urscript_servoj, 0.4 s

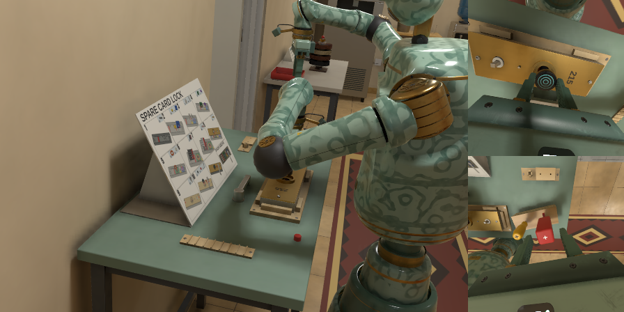R joints 141 74 -118 116 148 -121 67, 393 -377 268, 0 0 -100, 25 -97 0, 54. L joints 69 11 -76 113 118 -138 -32, 348 -6 87, 0 0 -100, -1 100 0, 40. Torso joints 323. Base. Camera 208 1251 613, 21 -90 -37, -96 -26 8
servoj([2.4665, 1.2987, -2.0628, 2.0161, 2.5787, -2.1198, 1.1672]) # right
rq_move(130) # right
servoj([1.2034, 0.1925, -1.3238, 1.9760, 2.0652, -2.4026, -0.5670]) # left
rq_move(161) # left
set_torso([0.323])
set_base([0.000, 0.000, 0.0000])

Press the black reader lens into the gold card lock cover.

servoj([2.4661, 1.2992, -2.0625, 2.0159, 2.5783, -2.1191, 1.1662]) # right
servoj([1.1842, 0.1739, -1.3282, 1.9622, 2.0356, -2.3966, -0.5720]) # left
rq_move(183) # left
set_base([0.000, 0.000, 0.0001])
